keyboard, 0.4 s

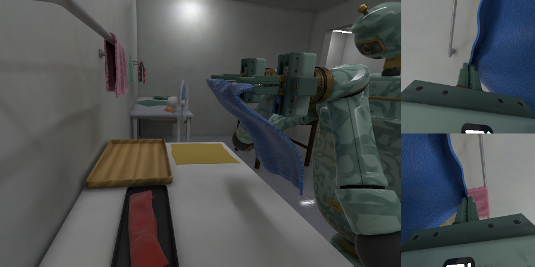R 40 7 549, -97 3 -25, -2 -100 -2, 3. L 78 10 386, -98 3 -19, 3 100 0, 3. Base. Camera 386, 1 26 97, 100 -6 0

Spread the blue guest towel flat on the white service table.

R> d1 f1 w1 z2 L> d1 z2
